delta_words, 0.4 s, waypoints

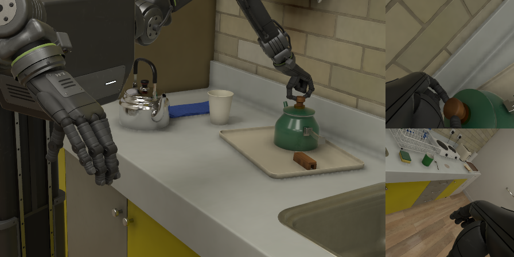R -128 289 726, 0 100 0, 84 0 -54, 81, tips 13 -10 103, 18 89 104, 3 90 105, -11 90 102, -24 88 86. L 331 486 1778, 1 100 0, -89 1 -46, 13, tips 15 -21 91, 14 -57 92, 5 -38 53, -8 -36 47, -19 -36 43. Base. Camera 626, 1 31 95, 100 -4 0

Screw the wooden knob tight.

R right 1 tipaway 0 L down 1 away 1 ccw 3 close 1t500501500m500500500r500500500l500500500 B500500500
